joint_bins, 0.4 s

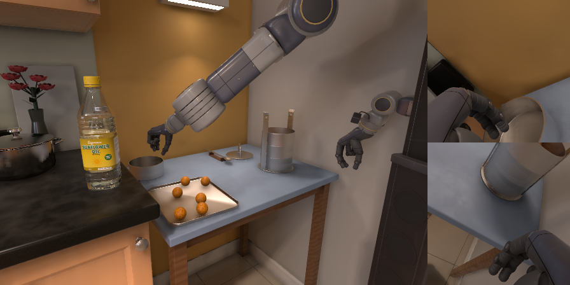R joints -24 -31 -6 125 -10 -68 14, 258 -104 107, -16 -5 -99, 95 26 -17, 25, tips 15 26 124, 23 67 125, 6 67 125, -10 40 66, -21 39 59. L joints 84 50 -93 73 2 -43 67, 509 560 121, 20 20 -96, -68 -68 -28, 25, tips 15 -27 124, 24 -67 125, 6 -67 125, -10 -40 66, -21 -39 60. Torso joints 697. Base. Camera -450 499 403, 95 -16 -26, -17 -99 0

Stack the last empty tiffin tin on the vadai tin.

128 128 128 128 128 128 128 67 128 128 128 128 128 128 128 128 128 128 128 128 128 128 128 125 106 133 104 70 148 164 67 128 128 128 128 128 128 128 128 128 128 128 128 128 128 128 128 128 128 128
